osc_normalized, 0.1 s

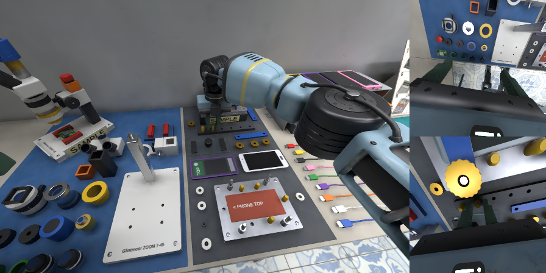R 665 -45 30, 0 1 -100, 11 -99 -1, 24. L 335 300 264, 1 1 -100, 0 -100 -1, 110. Base. Camera 223 -2 415, 71 -2 -71, -3 -100 0

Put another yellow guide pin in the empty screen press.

[0.001, -0.001, -0.012, 0.000, 0.000, 0.000, 0.56, 0.000, 0.000, 0.000, 0.000, 0.000, 0.000, -1.00, 0.000, 0.000, 0.000]
